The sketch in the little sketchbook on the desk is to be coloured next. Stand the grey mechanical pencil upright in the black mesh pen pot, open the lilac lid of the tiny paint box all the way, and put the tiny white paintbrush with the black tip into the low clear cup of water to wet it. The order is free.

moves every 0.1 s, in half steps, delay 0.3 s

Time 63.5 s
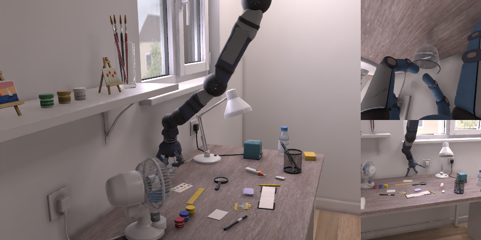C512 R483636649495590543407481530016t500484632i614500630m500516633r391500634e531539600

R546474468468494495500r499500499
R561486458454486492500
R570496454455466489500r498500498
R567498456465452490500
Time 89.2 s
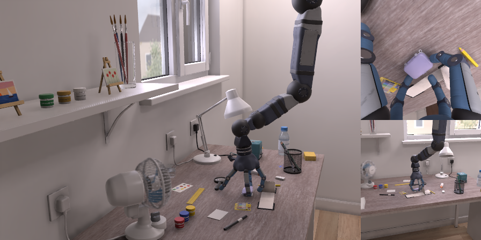C512 R564643591515599497596484477133t500387630i537499646m500535647r463499647e611548600

hold
hold
R500500500i506500500r495500500
Ri511500500r492500500
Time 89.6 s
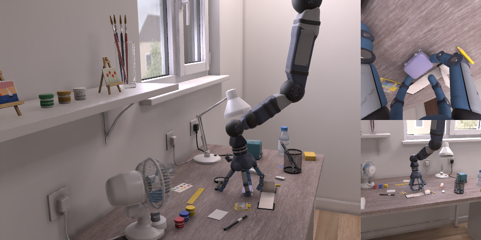C512 R563643591523597495595477477133t500387630i537499646m500535647r463499647e606547600

Ri514500499r489500500
Ri505500500r496501500
Ri498501501r501501500
Ri495501501
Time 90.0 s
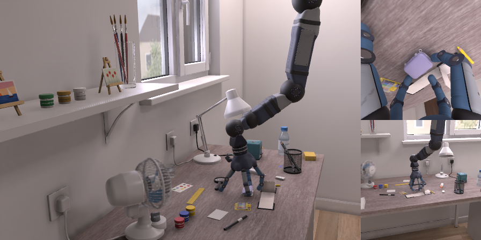C512 R563643591523597495595477477133t500387630i542499646m500535647r459499647e606547600

Ri496501501
hold
hold
R502504499501500509500i499500500
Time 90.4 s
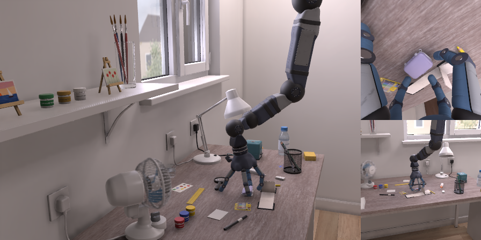C512 R563643591522597495595477477133t500387630i546499646m500535647r456499647e606547600

R504506499503500515500
R509506499504500517500
R502506499505500518500
R504508499505500518500
